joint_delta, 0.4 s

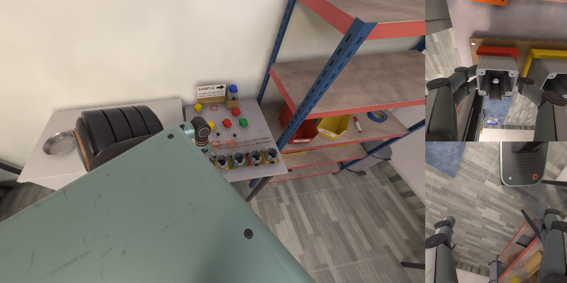R joints -46 9 138 6 -91 -83, 181 -255 99, 1 0 -100, 0 100 0, 126, tips 0 -75 146, 12 74 147, -12 74 147. L joints -25 40 110 48 -86 162, 275 350 62, -11 -18 -98, 87 -50 -1, 49, tips 0 34 145, 12 -32 147, -12 -32 147. Torso joints 927. Base. Head 51 57. Camera 94 55 795, 34 42 -84, 78 -63 0

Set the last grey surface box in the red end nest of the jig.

L500500501500500500511t500506500i500493500m500493500 B500500500 E500500
